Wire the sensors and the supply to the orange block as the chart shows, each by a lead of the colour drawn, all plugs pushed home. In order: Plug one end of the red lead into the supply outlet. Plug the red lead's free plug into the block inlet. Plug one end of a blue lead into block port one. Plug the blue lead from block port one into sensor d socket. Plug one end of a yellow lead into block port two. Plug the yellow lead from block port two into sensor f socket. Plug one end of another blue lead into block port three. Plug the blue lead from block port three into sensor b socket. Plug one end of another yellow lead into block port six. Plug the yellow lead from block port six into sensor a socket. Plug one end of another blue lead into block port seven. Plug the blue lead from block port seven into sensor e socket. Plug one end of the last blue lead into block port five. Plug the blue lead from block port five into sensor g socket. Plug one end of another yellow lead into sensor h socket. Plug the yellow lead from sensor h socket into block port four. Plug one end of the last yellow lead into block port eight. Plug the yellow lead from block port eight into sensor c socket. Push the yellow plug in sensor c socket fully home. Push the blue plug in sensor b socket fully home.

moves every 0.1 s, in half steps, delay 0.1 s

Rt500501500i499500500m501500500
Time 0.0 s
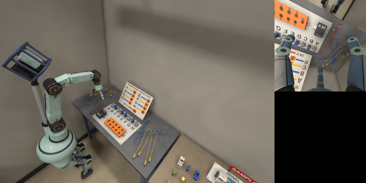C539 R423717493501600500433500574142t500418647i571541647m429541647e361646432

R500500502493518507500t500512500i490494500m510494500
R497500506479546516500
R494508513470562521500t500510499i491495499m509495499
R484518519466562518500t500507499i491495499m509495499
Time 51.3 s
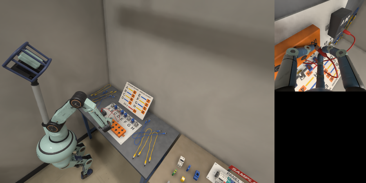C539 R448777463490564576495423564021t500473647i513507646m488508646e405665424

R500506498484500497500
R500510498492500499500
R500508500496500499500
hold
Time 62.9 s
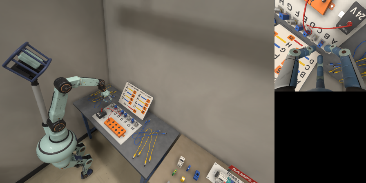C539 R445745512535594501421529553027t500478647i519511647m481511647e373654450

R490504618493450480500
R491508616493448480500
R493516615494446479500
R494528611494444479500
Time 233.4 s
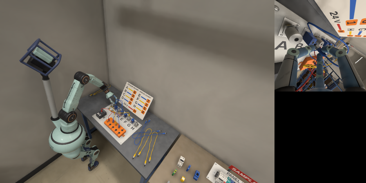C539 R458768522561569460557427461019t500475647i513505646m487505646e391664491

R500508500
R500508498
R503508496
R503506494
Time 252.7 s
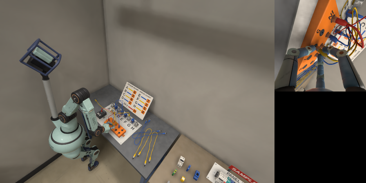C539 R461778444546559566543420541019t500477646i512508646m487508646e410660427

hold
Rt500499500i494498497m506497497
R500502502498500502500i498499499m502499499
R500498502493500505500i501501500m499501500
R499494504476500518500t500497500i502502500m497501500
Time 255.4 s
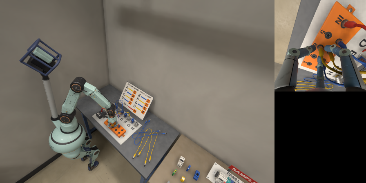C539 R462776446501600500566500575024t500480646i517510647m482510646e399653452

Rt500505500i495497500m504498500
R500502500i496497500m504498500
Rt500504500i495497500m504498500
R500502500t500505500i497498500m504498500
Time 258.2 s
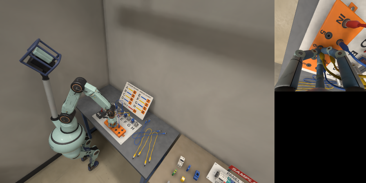C539 R463778446502600500566498575003t500493644i509506645m489505645e401654451

R498502500t500489501i505501499m497503499
R498500500t500482503i513506501m489508501
R498498500t500482503i515508502m487509502
R500496500t500489502i512507502m489509502
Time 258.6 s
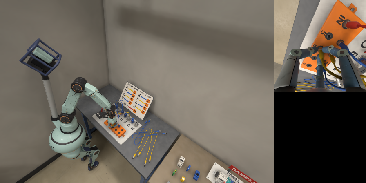C539 R462778446501600500566500575027t500477646i518510646m481510646e400654451

R500494500t500497501i504503501m496503501
R500494500t500501500
Ri498499500m502499500
hold
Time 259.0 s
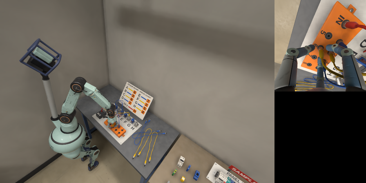C539 R462777446501600500566500575037t500474647i523513647m477514647e400653451

Rm501499500
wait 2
R502498500t500505500i496498500m504498500
R502494498
Rt500505500i496497500m504498500
R500498500t500505500i496497500m504497500
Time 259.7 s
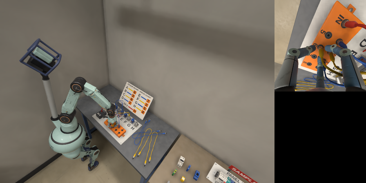C539 R462776446501600500566500575028t500478647i519511647m481511647e400653451

Rt500505500i496497500m504497500
R500502500t500505500i496498500m504497500
Rt500505500i495498500m504498500
R500502500t500505500i496498500m504498500
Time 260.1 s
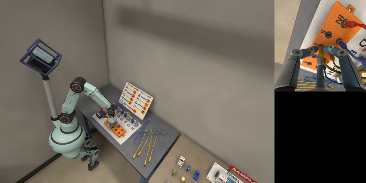C539 R462776446501600500566500575017t500484646i515508647m485508647e400653451

R500502500t500505500i499500500m504498500
R500504500t500505500m501500500
R500506500t500501500i498499499m502499499
R500508500t500511493i482490489m517490489
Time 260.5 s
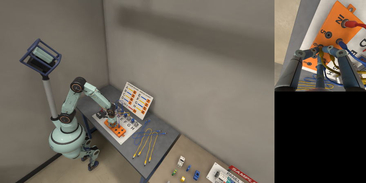C539 R462777446501600500566500575011t500490647i514508647m487507647e400654451

R498510500t500523484i468482475m531482475
R498512498t500530476i461478462m538478463
R501512496t500529478i462479464m538479465
R504514499t500527479
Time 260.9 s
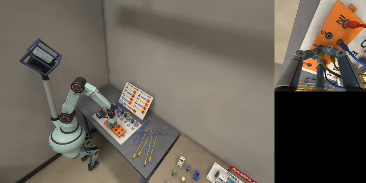C539 R462778446501600500566500575006t500493644i512506645m489505645e401654451

R504516503t500527480m537481466
R501516504i462479466
R499516504
R497518504
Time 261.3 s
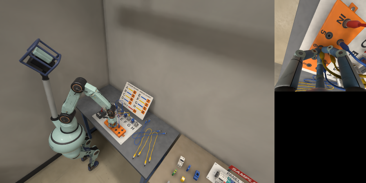C539 R463778446501600500566499575005t500493644i512506645m489505645e401654451

R496518499
R498518498
R502520498
R504514499
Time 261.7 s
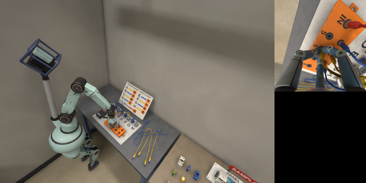C539 R462779445501600500566499575005t500493644i512506645m489505645e402654451

R502514500
R502514502500500502500
R502512502
R500510502
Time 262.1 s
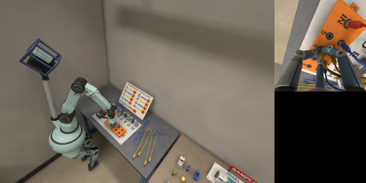C539 R462779445501600500566499575005t500493644i512506645m489505645e402654451

hold
hold
R502510502
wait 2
R502506502t500515491i478488486m521489486
R502502502t500501500i499500500m501500500
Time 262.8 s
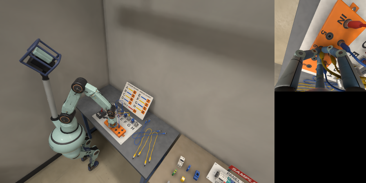C539 R462779446500600500566500575006t500492644i512506645m489505645e402654451

R500502502t500498500i501501500m499501500
R500502502t500497500i503502500m497502500
R500500502t500488500i509505500m492506500
R502498500t500485500i511507500m490508500
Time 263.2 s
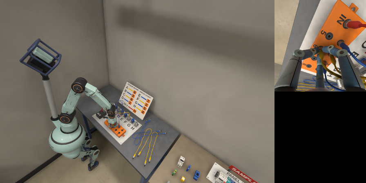C539 R462779446500600500566500575013t500489645i514507646m486506646e401654451

R500496500t500488501i506504501m492506501
R500496500t500495501m497503501
R500496500m500500501
hold
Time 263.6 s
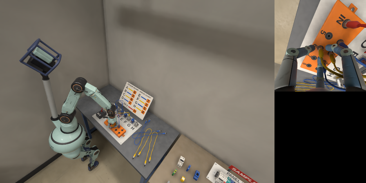C539 R462778446500600500566500575034t500475646i522512647m478513647e401654451

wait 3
R500498500t500504500i495498500m505497500
R500496500
R500496500t500504500i495498500m505497500
Rt500504500i495497500m505497500
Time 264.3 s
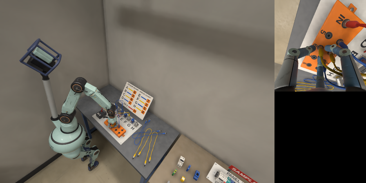C539 R462777446500600500566500575026t500479646i518511647m482510647e400654451

Rt500504500i495497500m505497500
R500502500t500504501i495497500m505497500
Rt500504501i495497500m505497500
R500502500t500505500i497498500m505497500
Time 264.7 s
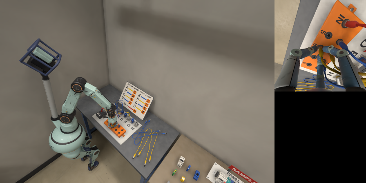C539 R463777446500600500566500575015t500483647i513508647m487507647e401654451

Rt500506499i500500499m501500499
R498504500t500506500i500500499
R498506500t500501499i497499498m504498498
R500506500t500511493i481489489m520489488
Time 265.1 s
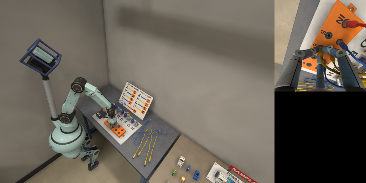C539 R462778446500600500566500575011t500489647i513507647m487507647e401654451

R500508500t500523484i467481475m533481474
R498512500t500531477i460478462m540477461
R500512500t500530478i461480463m539478462
R502514498i461480464
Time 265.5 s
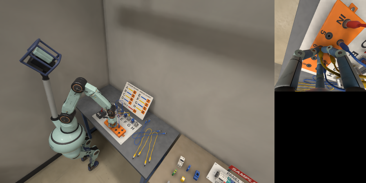C539 R462779446500600500566500575006t500490645i511505646m489505646e401654451

R500516500t500529479m539479463
R498516500
hold
R500518500
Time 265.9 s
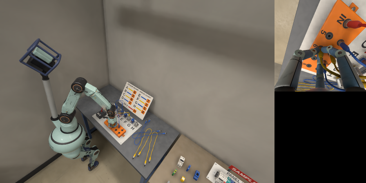C539 R462779446501600500566500575006t500491645i511505646m490505646e401654451

R500514500
R500512500
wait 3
R500508500t500516491i478488486m523487485
R500504500t500499500i499500500m501500500
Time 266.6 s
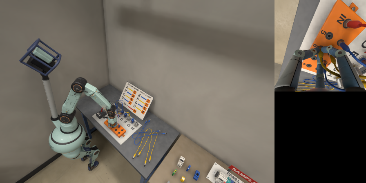C539 R463779446500600500566500575007t500490645i511505646m489505646e401654451

R500502500t500498500i501501500m499501500
R500500500t500496500i503502500m497502500
R500498500t500492500i506504500m493504500
R500492500t500491501i506505500m493505500
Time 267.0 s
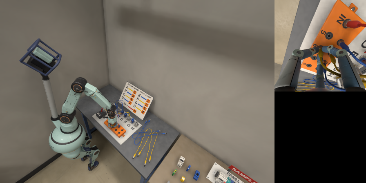C539 R463778446500600500566500575013t500486645i514506646m487507647e401654451

R500474500t500494501i504504500m495504500
R500454500m498502500
R500426502
R497402504
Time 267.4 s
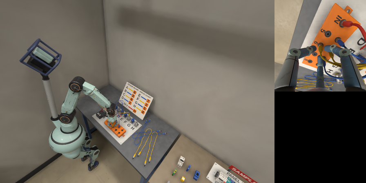C539 R463768446500600500566500575027t500479646i519511646m481511647e394651451

R491392515501508506500
R484398530502520513500
R472428554500534522500
R455458577500546531500
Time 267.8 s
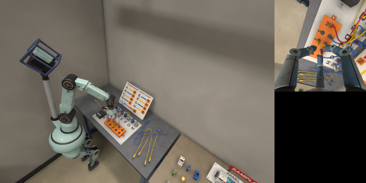C539 R458747452492600501576506565027t500479646i519511646m481511647e384648452

R446482594502550533500
R441494601503546529500
R438500604501542527500
R436502606501540527500
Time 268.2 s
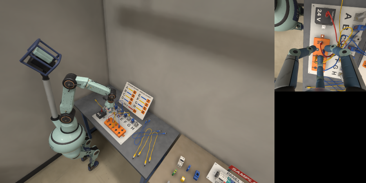C539 R445744474473596507591523535027t500479646i519511646m481511647e384648455

R436502606503538525500
R436502604504536523500
R436502604504536523500
R436502606504536523500
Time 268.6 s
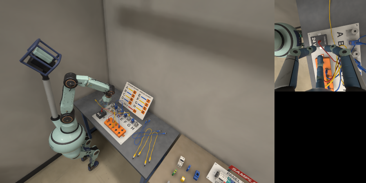C539 R430744497460590517592538510027t500479646i519511646m481511647e383648458

R436504606502536523500
R436508606502538523500
R436512604504538523500
R434520604503540525500
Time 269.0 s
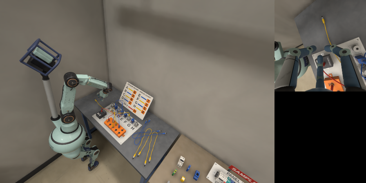C539 R416746520453583529584553486027t500479646i519511646m481511647e383649461

R437534598503542527500
R442548593503544527500
R450568582503544527500
R457584569503546527500
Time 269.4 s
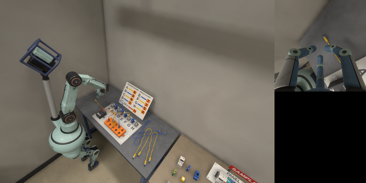C539 R403755541449573546564568463027t500479646i519511646m481511647e387652469

R463592556502544525500
R472594542500540522500
R481582525501526514500
R489564514501512504500
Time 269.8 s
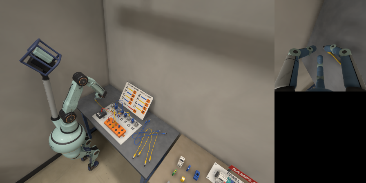C539 R396774551452564559540577450027t500479646i519511646m481511647e395660480

R495544507
R495530503
R498516502
hold
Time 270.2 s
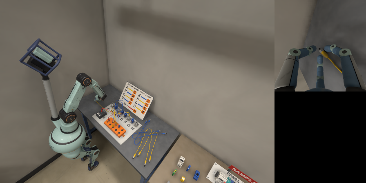C539 R395781552453564560540577449027t500479646i519511646m481511647e398664484

hold
hold
hold
R499494482500492500500
R500490467500486500500
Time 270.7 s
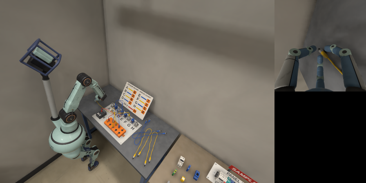C539 R395781552452564560540577450027t500479646i519511646m481511647e398664484

R500498467500486500500
R500508476500488500500
R500508488
hold
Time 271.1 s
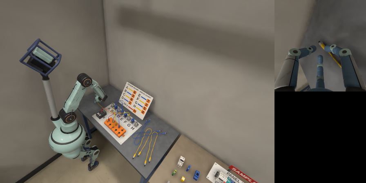C539 R395781545447564555545577454027t500479646i519511646m481511647e400663483

R500500500
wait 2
R487512514
R475524526500498500500
R478530522
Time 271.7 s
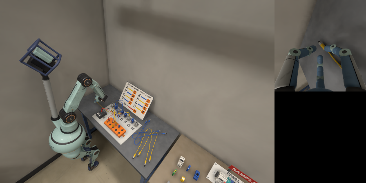C539 R394783547447564555545577454027t500479646i519511646m481511647e400665486

R490526510
R495522503
R497520504
R497516504
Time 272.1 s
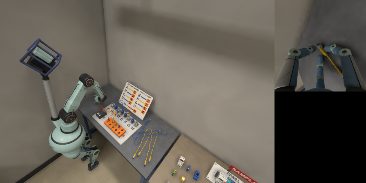C539 R391788549446564554545577454027t500479646i519511646m481511647e401668489

R498512502
Ri500501501
R498506502i500503502m500503501
Ri500504502m500504501
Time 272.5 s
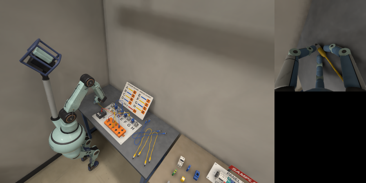C539 R391790550446564555545577454024t500479646i518507646m482508646e402669490

Ri501505502
Rt500498500i489497501m510497501
Ri483495494m516494495
Ri485495494m514495495
Ri490500495m510499496
Rm510501496
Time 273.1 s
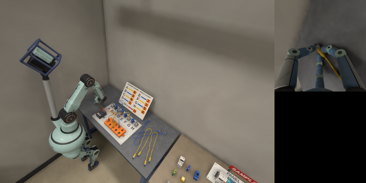C539 R391790550446564555545577454017t500477646i512503646m487504646e402670490

hold
hold
hold
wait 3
R500490500
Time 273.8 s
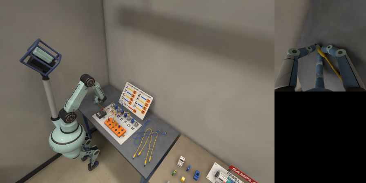C539 R391790550446564555545577454017t500477646i512504646m487505646e402670490

R502476500
R502460498
R504446499498500500500
R511428496487502492500
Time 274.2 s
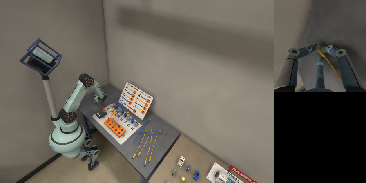C539 R391784550446564555545576454017t500477646i512505646m487505646e398664485

R520418493477502483500
R528420491469504478500
R541428489462504475500
R556444484458504472500
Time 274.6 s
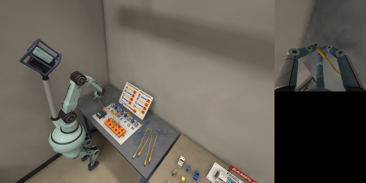C539 R396767548457580543553560440017t500477646i512505646m487506646e385653473

R571460481455506469500
R582478477455506467500
R588490474454506465500
R593498470452506465500
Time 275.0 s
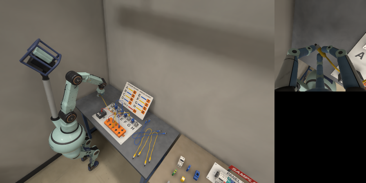C539 R413760542480597515560525424017t500477646i512505646m487506646e384653474

R593502472450506464500
R591504472448506464500
R588506474448506462500
R577510478448506462500
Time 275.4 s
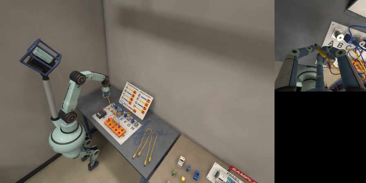C539 R434760535505598479556480420017t500477646i512505646m487506646e389660484

R563514481448506462500
R545522488452504465500
R530528493460504472500
R515530497477502483500
